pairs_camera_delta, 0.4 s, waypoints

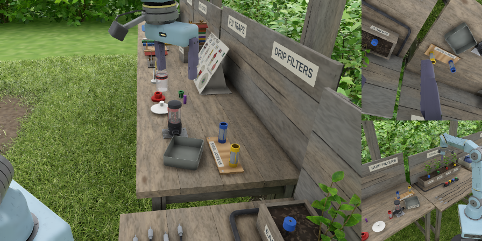R -36 -117 584, 3 85 53, -76 -32 56, 72. Camera 669, 1 -87 -49

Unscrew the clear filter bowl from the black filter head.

position x=-20 y=+3 z=+159 rotation rx=+1.7 ry=+4.0 rz=+0.2
